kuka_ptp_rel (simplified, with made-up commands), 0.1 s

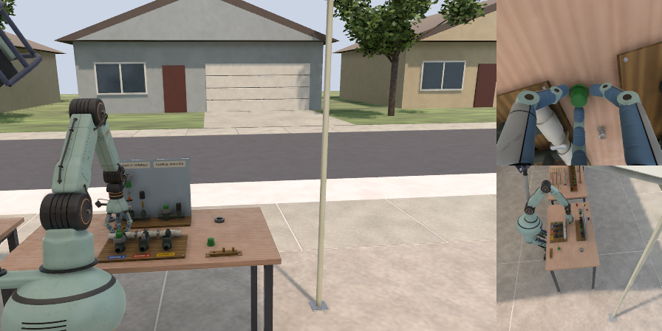R joints 4 24 115 1 30 41, 413 -31 27, -1 0 -100, 70 -72 0, 38, tips 0 -27 147, 24 13 147, -23 13 147. Torso joints 160. Base. Camera -1206 -464 685, 97 -8 -23, -9 -100 -1

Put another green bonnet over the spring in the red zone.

GRIP(27.9)
